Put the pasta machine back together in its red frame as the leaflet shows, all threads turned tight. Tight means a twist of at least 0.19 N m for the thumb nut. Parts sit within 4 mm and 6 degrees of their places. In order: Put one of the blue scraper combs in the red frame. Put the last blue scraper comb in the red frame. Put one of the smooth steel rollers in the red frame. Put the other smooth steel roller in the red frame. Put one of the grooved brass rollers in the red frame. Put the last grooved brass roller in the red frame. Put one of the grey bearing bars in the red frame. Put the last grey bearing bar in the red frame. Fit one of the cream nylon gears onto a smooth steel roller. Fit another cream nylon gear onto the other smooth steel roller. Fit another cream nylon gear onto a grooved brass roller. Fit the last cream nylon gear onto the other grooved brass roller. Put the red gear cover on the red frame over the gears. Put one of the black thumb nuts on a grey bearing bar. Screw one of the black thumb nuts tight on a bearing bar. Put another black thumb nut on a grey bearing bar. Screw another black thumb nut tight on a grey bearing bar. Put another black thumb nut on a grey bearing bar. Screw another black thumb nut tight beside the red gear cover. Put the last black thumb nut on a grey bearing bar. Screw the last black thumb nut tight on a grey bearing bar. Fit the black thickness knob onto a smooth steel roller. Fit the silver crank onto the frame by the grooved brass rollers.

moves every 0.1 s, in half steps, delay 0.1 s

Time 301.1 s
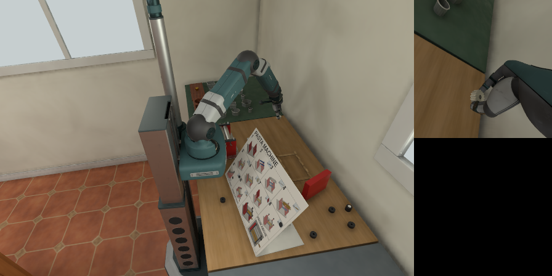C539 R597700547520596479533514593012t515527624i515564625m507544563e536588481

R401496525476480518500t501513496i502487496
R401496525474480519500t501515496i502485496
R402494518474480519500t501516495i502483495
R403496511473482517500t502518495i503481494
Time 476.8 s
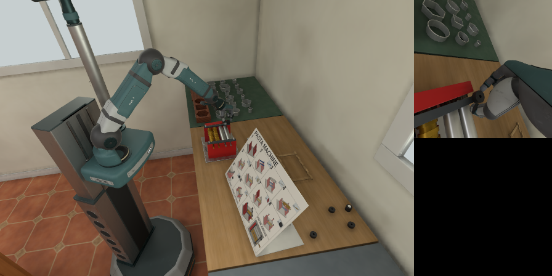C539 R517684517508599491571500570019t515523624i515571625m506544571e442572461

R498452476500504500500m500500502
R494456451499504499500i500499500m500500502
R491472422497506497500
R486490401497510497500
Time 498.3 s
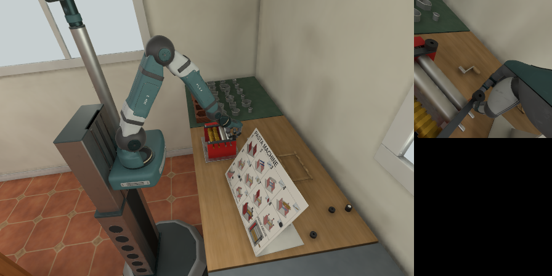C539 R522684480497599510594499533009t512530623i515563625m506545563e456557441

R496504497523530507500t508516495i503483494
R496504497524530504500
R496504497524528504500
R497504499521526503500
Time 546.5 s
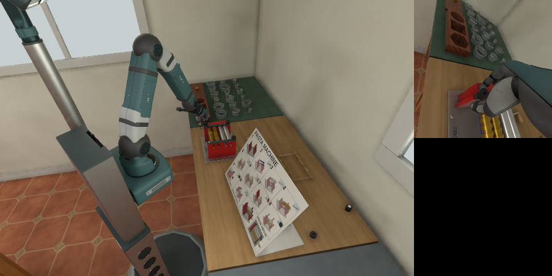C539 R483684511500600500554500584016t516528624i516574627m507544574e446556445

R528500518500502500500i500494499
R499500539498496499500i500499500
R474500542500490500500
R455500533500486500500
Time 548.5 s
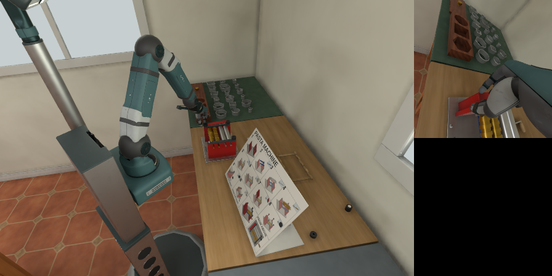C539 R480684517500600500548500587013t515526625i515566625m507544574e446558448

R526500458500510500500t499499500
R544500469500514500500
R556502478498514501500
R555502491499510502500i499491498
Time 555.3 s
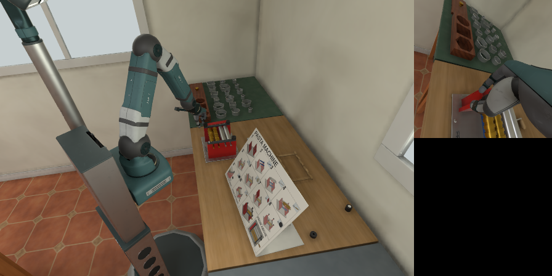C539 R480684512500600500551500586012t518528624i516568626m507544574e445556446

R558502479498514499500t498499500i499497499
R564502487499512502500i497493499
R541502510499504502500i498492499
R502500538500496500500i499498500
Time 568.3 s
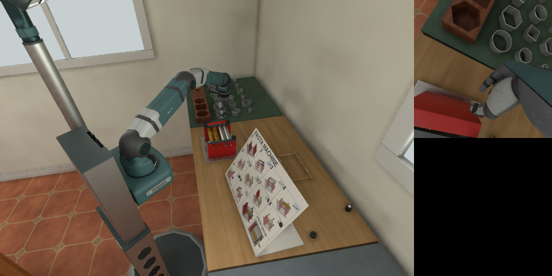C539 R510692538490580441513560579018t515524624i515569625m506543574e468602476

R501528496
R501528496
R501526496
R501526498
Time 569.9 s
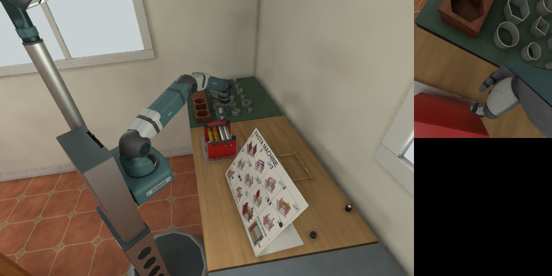C539 R510699537489580441514560579018t515524624i515569625m506543574e469606477

R499474504
R501472504500498500500
R499470504
R499472502
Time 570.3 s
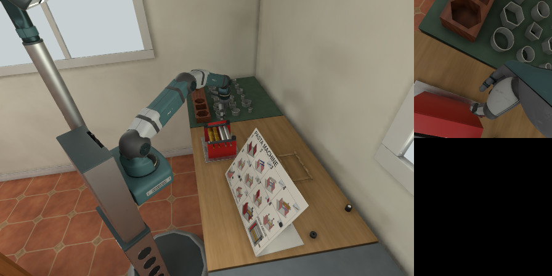C539 R510693538490580441513560579018t515524624i515569625m506543574e469604476

R499474502
R501472504
R499472504
R499482502
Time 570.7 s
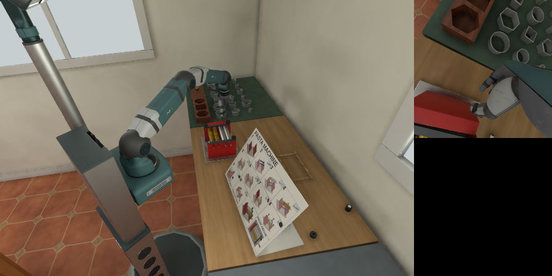C539 R510687538490580441513560579018t515524624i515569625m506543574e468602476

hold
hold
hold
hold
R501518496
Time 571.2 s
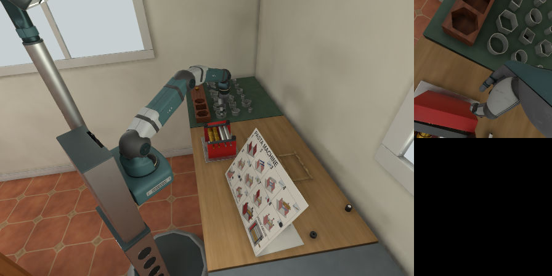C539 R510686538490580440513560579018t515524624i515569625m506543574e468601475

R502538494
R502546494
R502546494
R500546492
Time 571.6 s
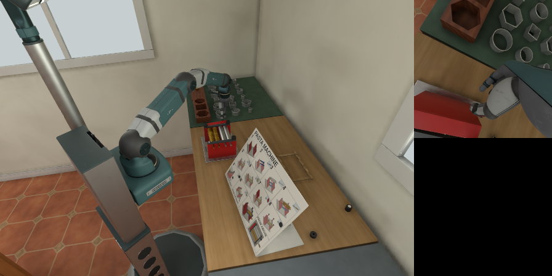C539 R510693537490580440513561578018t515524624i515569625m506543574e468603476

R500544494502502499500
R502534494
R502524494
R500516492
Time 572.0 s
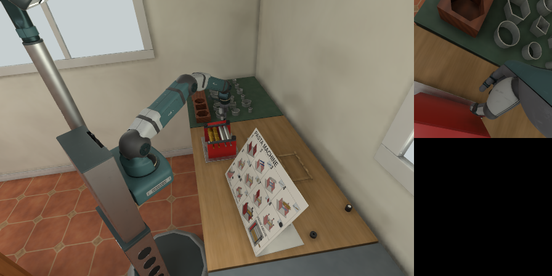C539 R510701536490580441514560579018t515524624i515569625m506543574e469606476

R501510490
R503506490500502500500
R503506488
R502504486
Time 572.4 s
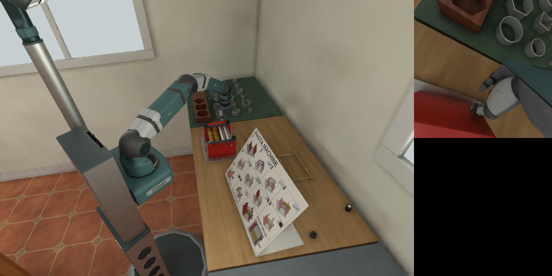C539 R510704534489580441515560579018t515524624i515569625m506543574e470606476

R502502486500502500500
hold
hold
hold
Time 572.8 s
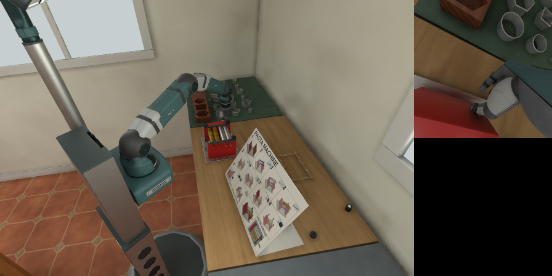C539 R511704532488580441516560579017t515524624i515569625m506543574e470604475

hold
R499498502
R498488516500498500500
R496474530500496500500
R496446528500496500500
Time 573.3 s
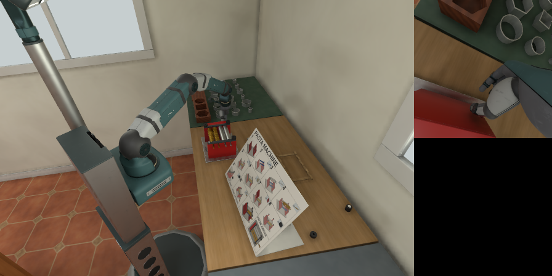C539 R510703534489580441515560579017t515524624i515569625m506543574e470605475

R498420516
R501404502500504500500
R507404491498510501500
R516426471495522503500
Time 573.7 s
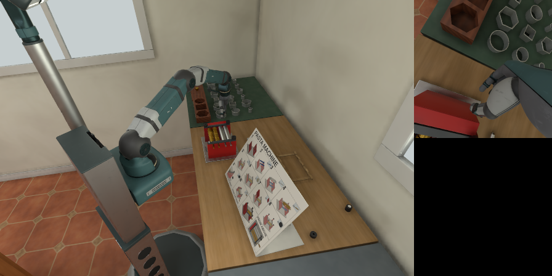C539 R510686537489580441516560579017t515524624i516569625m506543574e468600475

R524446451495532503500
R529458440495536503500
R529458442495538505500
R526460443493538504500
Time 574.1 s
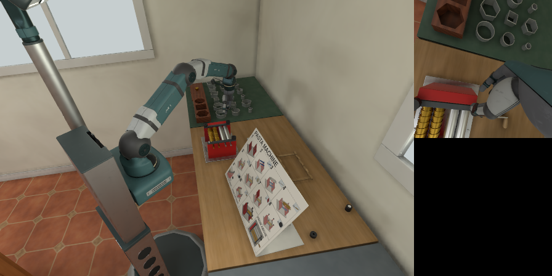C539 R515674527474578443531563571017t515524624i516569625m506543574e470591469

R526460443493538504500
R525460441495536503500
R523460442495538503500
R521462441493538502500
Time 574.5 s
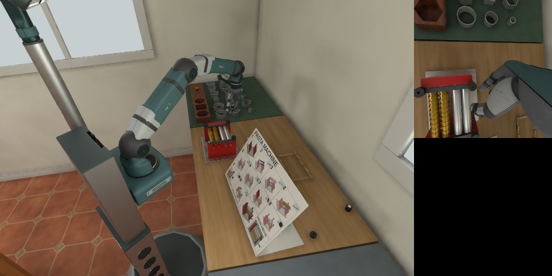C539 R520666515457575450548566558017t515524624i515569625m506543574e472584461

R519462441493538504500
R516464442493536504500
R512464441493536502500
R512464441493536502500
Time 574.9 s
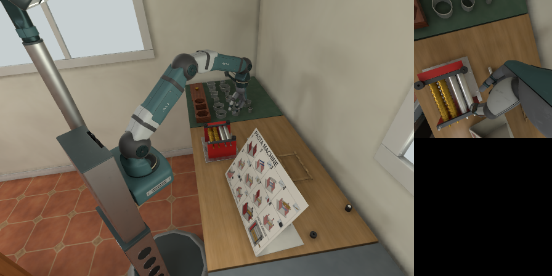C539 R523657501441571462561570537017t515524624i516569625m506543574e473575452

R512462441493536502500
R512464443493536504500
R509464444493538504500
R507464444493538502500
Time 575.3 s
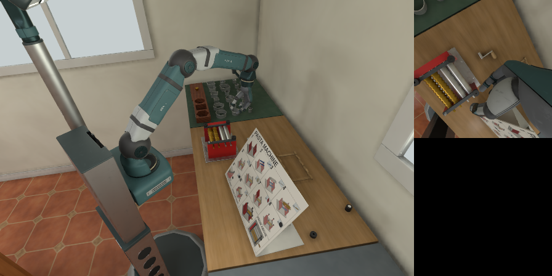C539 R525650491432569474567572518017t515524624i516569625m506543574e473571446

R504462443493536502500
R502462442493536504500
R499464444491536504500
R501464446491536504500
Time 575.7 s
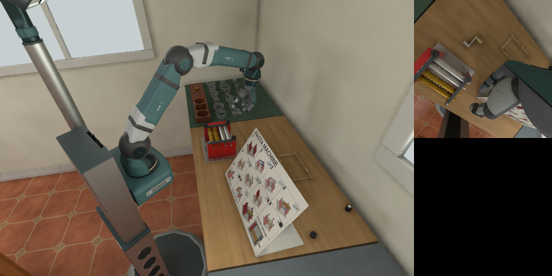C539 R526642479426567490567574496017t515524624i516569625m506543574e471566438

R499464446491536504500
R499468446491536502500
R497476445491536502500
R492484446491536504500
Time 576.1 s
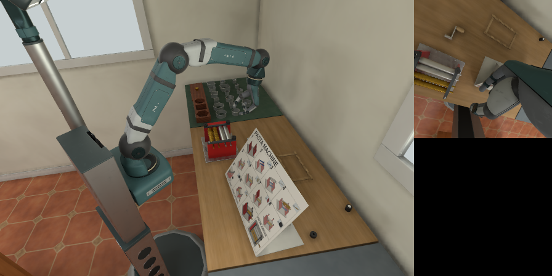C539 R526635468425565506562574474017t515524624i516569625m506543574e469561431

R489492449491536504500
R489496449491536504500
R489498451491536504500
R487500451491536504500
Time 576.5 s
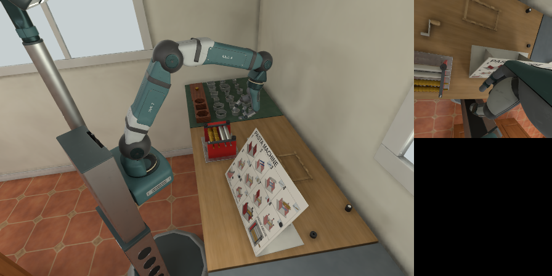C539 R524633456427565522550573453017t515524624i516569625m506543574e465557425

R488500453491536504500
R489500457491532504500
R491500466493526504500
R493500481495514503500
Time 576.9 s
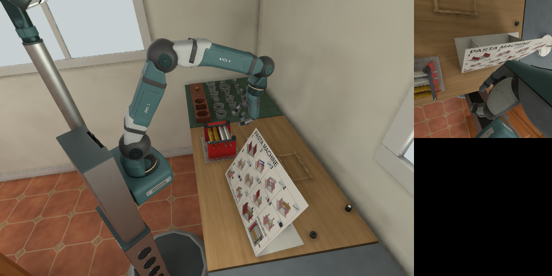C539 R522633447433565535535570438017t515524624i516569625m506543574e463555420

R497500497
hold
hold
B500500499
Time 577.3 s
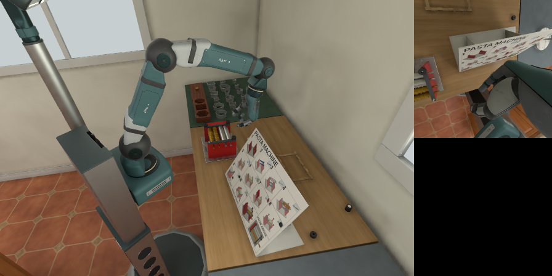C539 R522633445433565537532569435017t515524624i516569625m506543574e462554419

B506500492
B516500480
B528499470
B538499463
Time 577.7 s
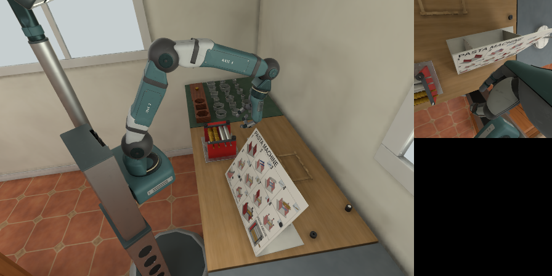C539 R527633442436565541528569434017t515524624i516569625m506543574e465554419

R504502501 B547499454
R502500498 B554498444
R502502498500502500500 B558498435
R502502498 B561498431
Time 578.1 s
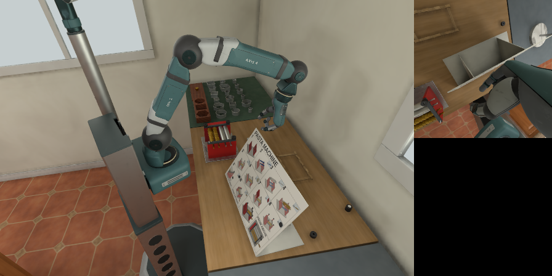C539 R549633435443565551517569430017t515524624i516569625m506543574e483554422

B561498430
B557498432
B552498436
B545499444
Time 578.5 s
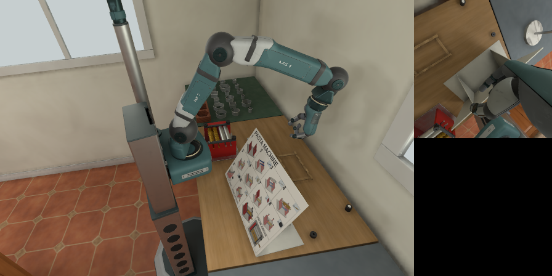C539 R574634421455565562501569428017t515524624i516569625m506543574e506554422

B536500456
B525500468
B514501481
R496496501
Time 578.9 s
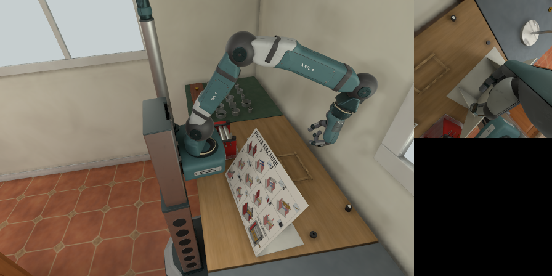C539 R587634411463565566493569428017t515524624i516569625m506543574e521554420

R497498503
hold
R500500500500498500500
R502500499
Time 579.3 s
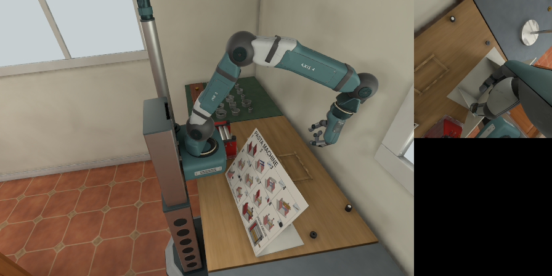C539 R587633411463565566493569428017t515524624i516569625m506543574e522554420

R500500500500500500500
hold
hold
hold
R502512491499510502500t500495500i499505500 B500500500
